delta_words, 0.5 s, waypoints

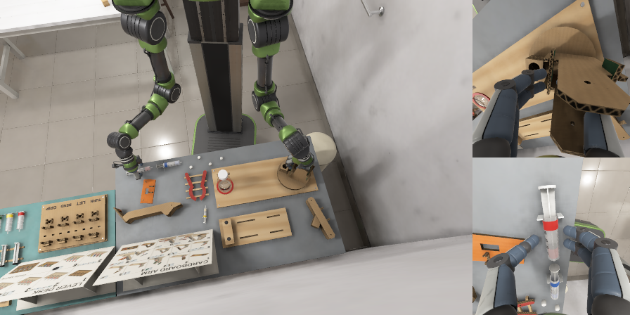R -499 1265 438, -2 100 8, -25 -9 96, 37, tips 0 -28 146, 12 27 147, -12 27 146. L 256 1178 419, -11 99 7, 91 12 -40, 16, tips 0 17 145, 12 -15 146, -12 -16 146. Base. Camera 2096, -1 93 37, 100 1 0

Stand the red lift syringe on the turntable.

R down 11 away 1 tipaway 0 close 2t500503500i500498500m500498500 L right 0 open 1t500499500i500500500m500500500 B500500500
